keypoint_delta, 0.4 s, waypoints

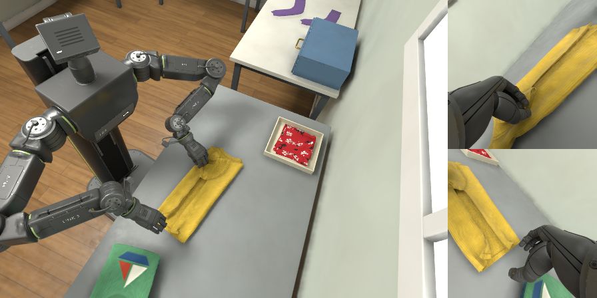R -152 890 261, 0 100 0, 96 0 -26, 44, tips 12 11 104, 18 68 105, 3 68 105, -11 68 102, -23 70 92. L -14 958 527, 19 97 -16, -75 24 62, 7, tips 12 -30 104, 17 -49 106, 3 -49 106, -10 -49 102, -23 -51 92. Base. Camera 1797, 8 84 54, 99 -10 0

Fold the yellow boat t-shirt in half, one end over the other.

R500500500496500501505500498t500500500i500499500m500500500r500500500l500499500 L510454482478504523487504495t500506500i500494500m500494500r500495500l500494500 B500500500
